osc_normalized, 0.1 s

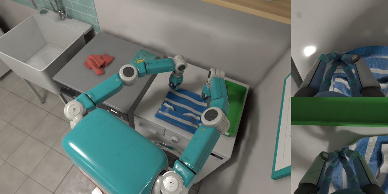R 630 -175 899, 0 0 -100, -82 57 0, 4, tips 0 -8 124, 11 0 124, 0 9 124, -10 0 124. L 590 23 898, -1 0 -100, 82 -57 -1, 5, tips 0 9 123, 10 0 124, 0 -9 124, -10 0 123. Base. Camera -111 -249 1871, 45 32 -83, 59 -81 1

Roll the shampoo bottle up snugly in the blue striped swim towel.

[-0.041, -0.004, 0.077, 0.000, 0.000, 0.000, 1.00, 0.000, 0.000, 0.000, 0.000, 0.000, 0.000, 0.000, 0.000, 0.000, 0.000, 0.000, 0.000, -0.047, -0.008, 0.090, 0.000, 0.000, 0.000, 1.00, 0.000, 0.000, 0.000, 0.000, 0.000, 0.000, 0.000, 0.000, 0.000, 0.000, 0.000, 0.000, 0.000, 0.000, 0.000]
